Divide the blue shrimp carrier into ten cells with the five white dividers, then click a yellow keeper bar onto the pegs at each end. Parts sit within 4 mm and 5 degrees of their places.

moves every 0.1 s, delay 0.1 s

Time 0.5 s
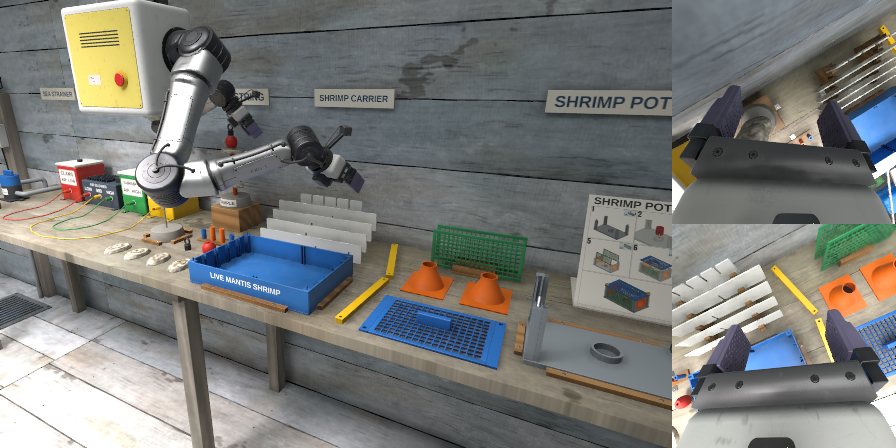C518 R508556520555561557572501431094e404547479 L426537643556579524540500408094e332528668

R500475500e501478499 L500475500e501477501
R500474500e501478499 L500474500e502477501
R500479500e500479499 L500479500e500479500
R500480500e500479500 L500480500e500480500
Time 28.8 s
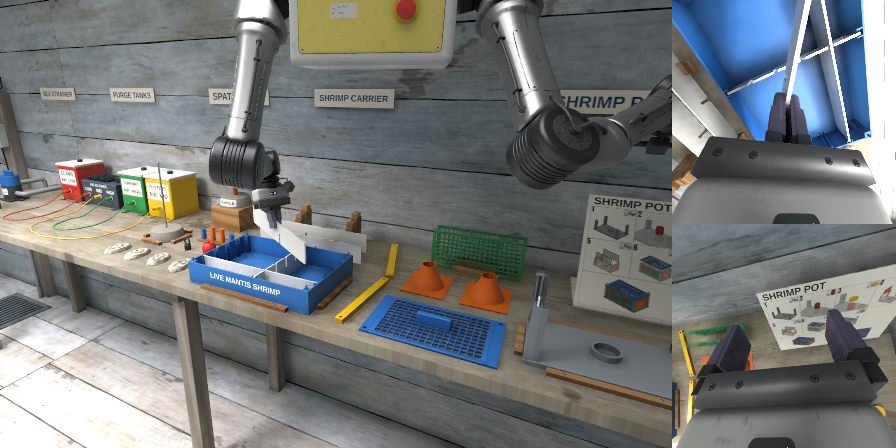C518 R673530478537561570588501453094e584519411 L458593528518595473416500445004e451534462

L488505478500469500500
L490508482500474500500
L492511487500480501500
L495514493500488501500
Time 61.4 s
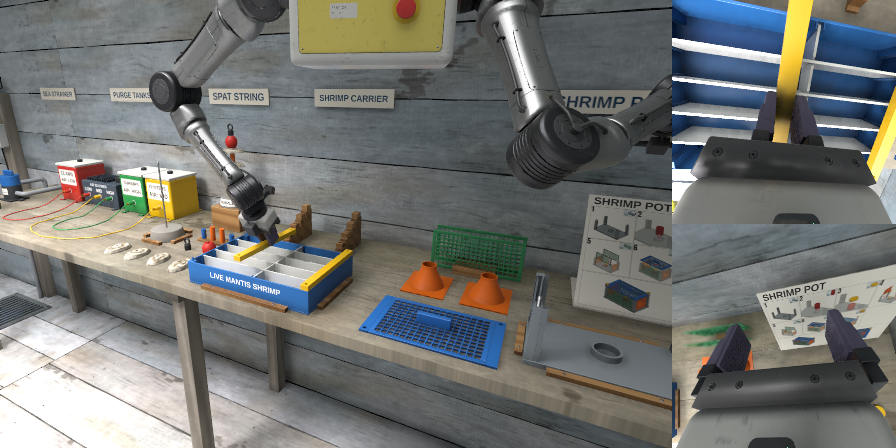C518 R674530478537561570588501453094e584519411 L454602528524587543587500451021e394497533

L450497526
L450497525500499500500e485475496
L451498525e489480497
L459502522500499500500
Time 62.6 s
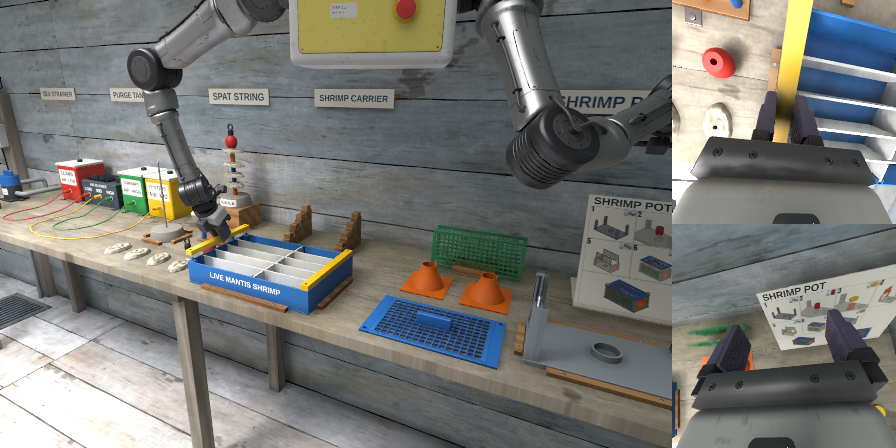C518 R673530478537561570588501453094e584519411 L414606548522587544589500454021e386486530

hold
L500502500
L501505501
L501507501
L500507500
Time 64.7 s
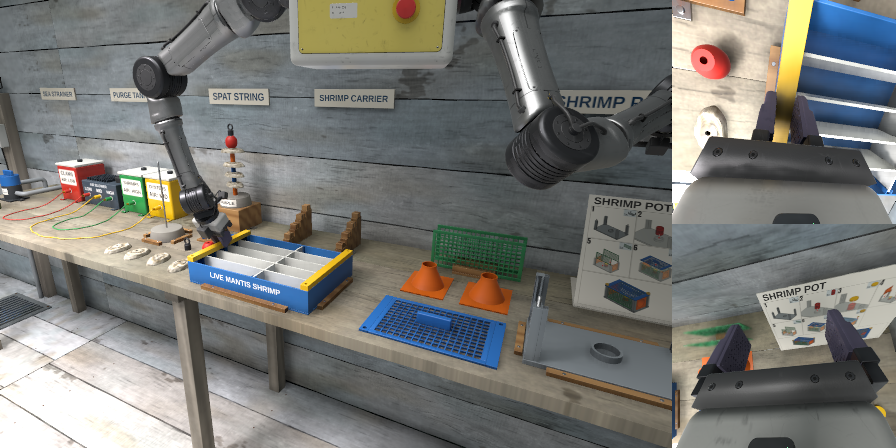C518 R673530478537561570588501453094e584519411 L415611548523587544589500454021e388490530

L499497501
L499496501
hold
hold
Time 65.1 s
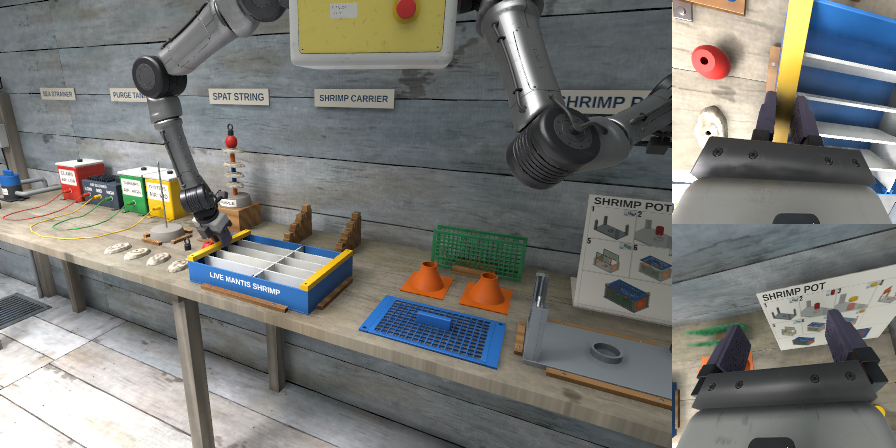C518 R674530478537561570588501453094e584519411 L415610548523587545589500454021e388490530

hold
L499500500
L499501500499500500513
L499501500
hold
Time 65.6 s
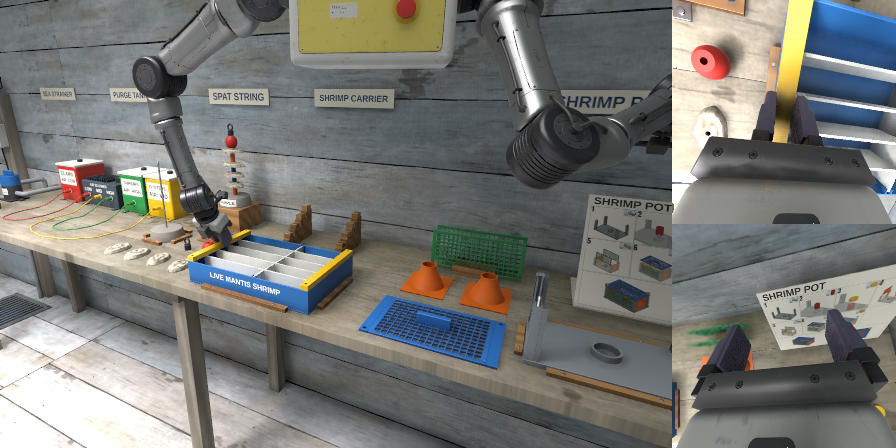C518 R674530478537561570588501453094e584519411 L415611548523587544589500454021e388490530

hold
hold
hold
L500498500
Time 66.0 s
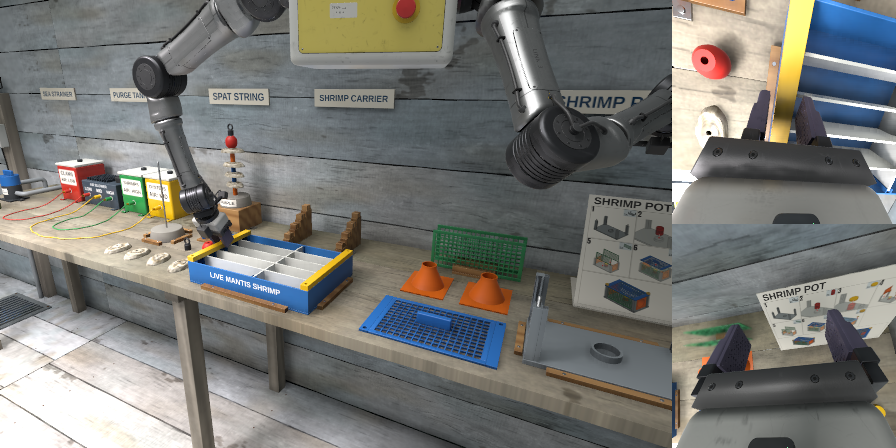C518 R673530478537561570588501453094e584519411 L415611548523587544589500454034e388490530

L500490500
L499479500500500500526
L496464502
L492453504
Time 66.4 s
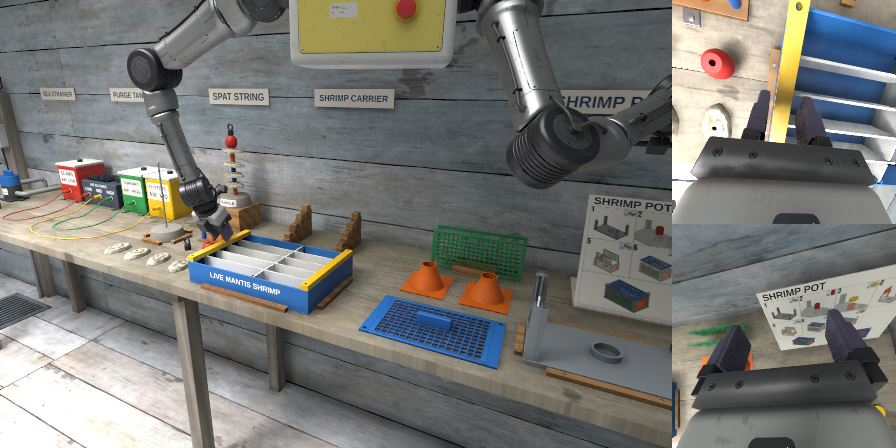C518 R674530478537561570588501453094e584519411 L414604548523587544589500454034e386486529

L486450508
L481455510
L483467509
L489479506
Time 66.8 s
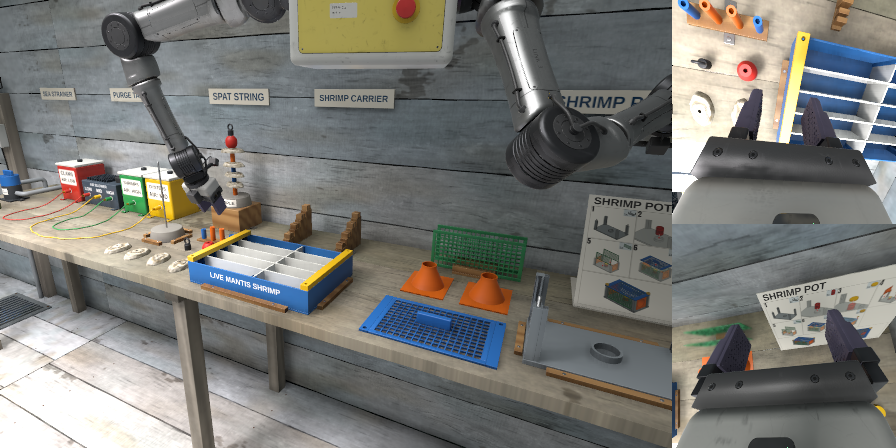C518 R673530478537561570588501453094e584519411 L409585551522587544589500455050e377467523

L496490503
hold
hold
hold
hold
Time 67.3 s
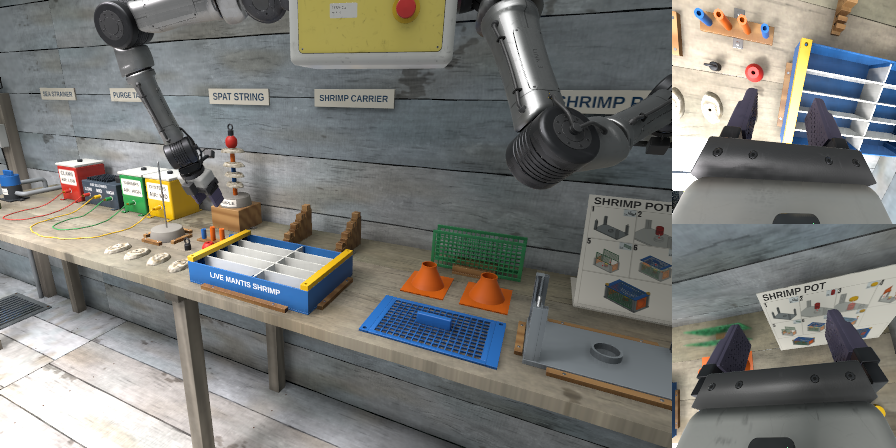C518 R673530478537561570588501453094e584519411 L406580553523587544589500454060e375461521

hold
L500501500
hold
hold
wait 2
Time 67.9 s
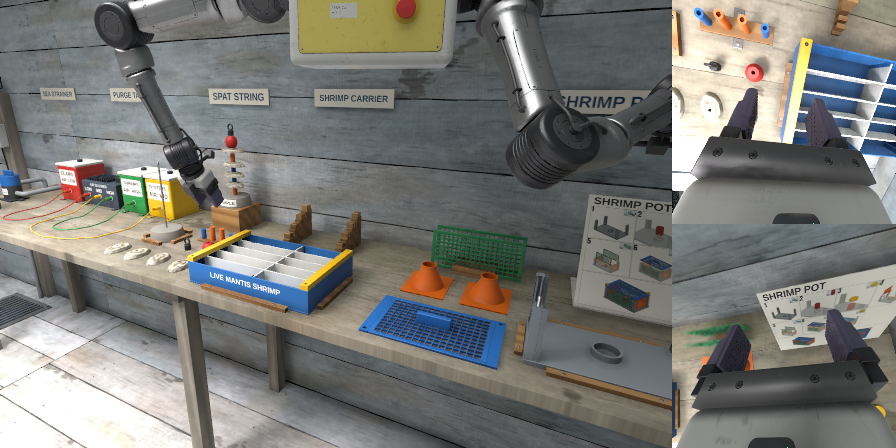C518 R673530478537561570588501453094e584519411 L406580553523587544589500454060e375461521

hold
hold
hold
hold
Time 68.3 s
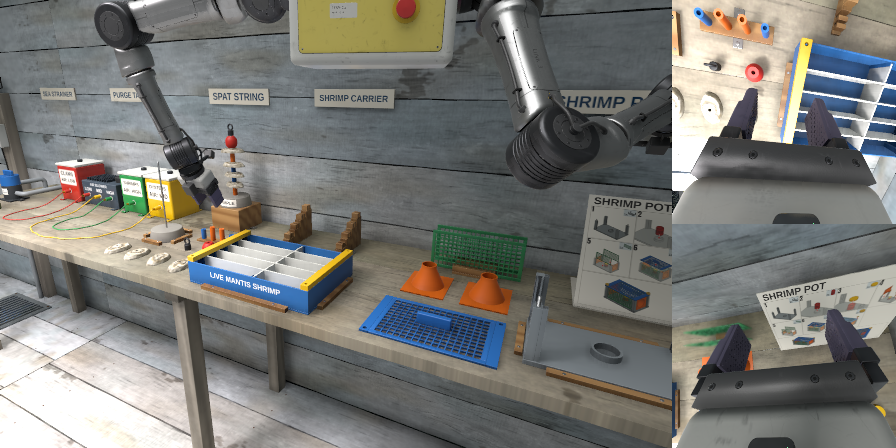C518 R673530478537561570588501453094e584519411 L406580553523587544589500454060e375461521

hold
hold
hold
hold
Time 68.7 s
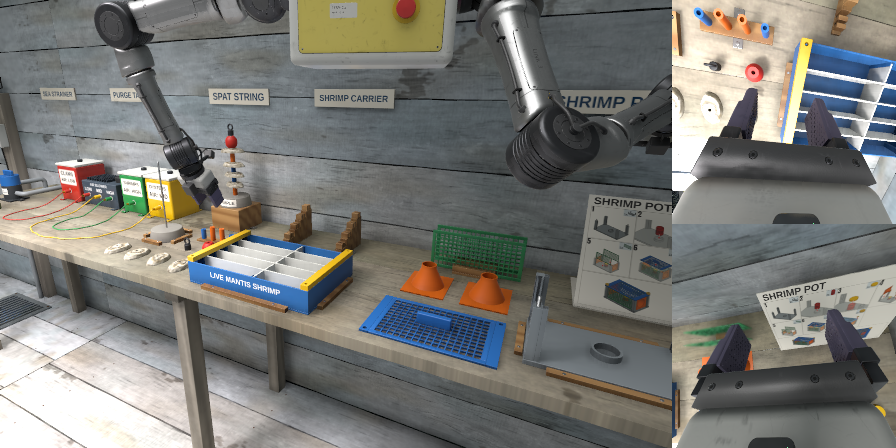C518 R673530478537561570588501453094e584519411 L406580553523587544589500454060e375461521

done
